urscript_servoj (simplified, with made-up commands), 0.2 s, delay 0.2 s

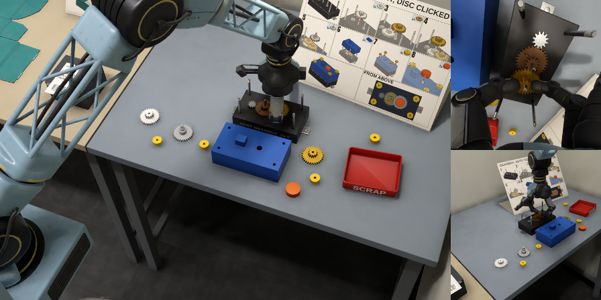R joints 33 46 10 91 -11 44 -34, 715 -332 59, 0 -1 -100, 97 26 0, 16, tips 0 -22 157, 30 126 156, 0 18 159, -30 126 156. Torso joints 485. Base. Camera -259 -683 1291, 52 28 -80, 39 -92 -6
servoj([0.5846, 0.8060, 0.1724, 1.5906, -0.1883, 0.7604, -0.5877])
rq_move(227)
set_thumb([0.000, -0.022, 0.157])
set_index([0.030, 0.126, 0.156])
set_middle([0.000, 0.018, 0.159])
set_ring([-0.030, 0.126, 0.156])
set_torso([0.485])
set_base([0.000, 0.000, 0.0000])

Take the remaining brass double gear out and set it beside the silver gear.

servoj([0.5877, 0.7725, 0.1774, 1.5875, -0.1814, 0.7972, -0.5924])
rq_move(253)
set_thumb([0.000, -0.002, 0.146])
set_middle([0.000, -0.014, 0.137])
set_ring([-0.030, 0.126, 0.155])
